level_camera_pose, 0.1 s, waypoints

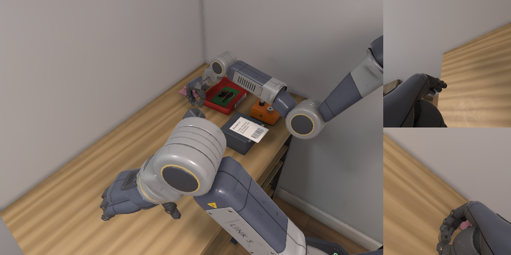R -30 615 744, -1 100 0, -77 -1 64, 17, tips 15 31 125, 24 62 125, 7 63 126, -9 40 59, -21 40 53. L -123 420 212, 0 100 0, 96 0 -27, 96, tips 15 12 123, 21 -106 124, 4 -106 125, -13 -107 122, -28 -104 102. Base. Camera 697, -6 71 70, 100 9 0
R493654436499600500423499564017t500500500i500500500m500500500r500500500l500500500 L469605303500600500596500473096t500500500i500500500m500500500r500500500l500500500 B500500500

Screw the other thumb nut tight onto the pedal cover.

R516651439500600500424500565002t501512497i499496499m499492497r499501498l500501499 B500499500
